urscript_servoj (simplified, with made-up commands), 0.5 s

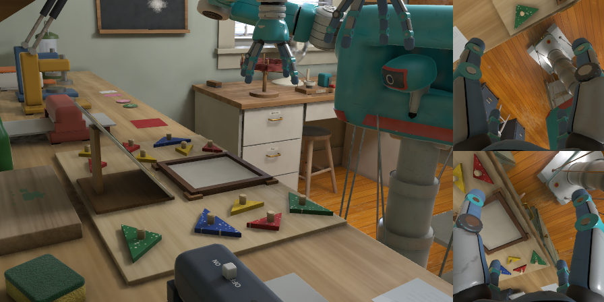R joints 82 77 -55 130 110 -97 -16, 323 -260 214, 0 0 -100, 0 100 0, 126, tips 0 -73 123, 72 0 123, 0 72 123, -72 0 123. L joints 112 29 -66 78 -69 103 -13, 413 9 317, 0 0 -100, 0 -100 0, 126, tips 0 73 123, 73 0 123, 0 -73 123, -73 0 123. Torso joints 461. Base. Camera 1154 349 368, -71 -63 -31, -67 74 3
right: servoj([1.4359, 1.3398, -0.9556, 2.2736, 1.9247, -1.6986, -0.2753])
right: rq_move(0)
right: set_thumb([0.000, -0.073, 0.123])
right: set_index([0.072, 0.000, 0.123])
right: set_middle([0.000, 0.072, 0.123])
right: set_ring([-0.072, 0.000, 0.123])
left: servoj([1.9520, 0.5110, -1.1603, 1.3686, -1.1998, 1.8052, -0.2241])
left: rq_move(0)
left: set_thumb([0.000, 0.073, 0.123])
left: set_index([0.073, 0.000, 0.123])
left: set_middle([0.000, -0.073, 0.123])
left: set_ring([-0.073, 0.000, 0.123])
set_torso([0.461])
set_base([0.000, 0.000, 0.0000])

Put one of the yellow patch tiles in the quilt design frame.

right: servoj([1.4389, 1.3432, -0.9516, 2.2843, 1.9301, -1.6970, -0.2668])
left: servoj([1.9541, 0.5183, -1.1569, 1.3861, -1.1958, 1.8049, -0.2110])
set_base([0.083, 0.000, 0.1241])
